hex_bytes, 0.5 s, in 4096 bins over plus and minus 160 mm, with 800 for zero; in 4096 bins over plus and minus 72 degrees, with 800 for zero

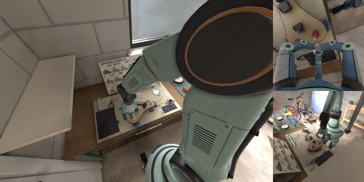R -42 565 271, 0 100 -1, -54 -1 -84, 25, tips 0 -21 132, 17 9 132, -18 10 132. Base. Head -22 51. Camera 709, 0 77 63, 100 0 0

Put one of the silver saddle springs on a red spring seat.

82577781C800800800EE280080080080480D7FE800800800800800800800800
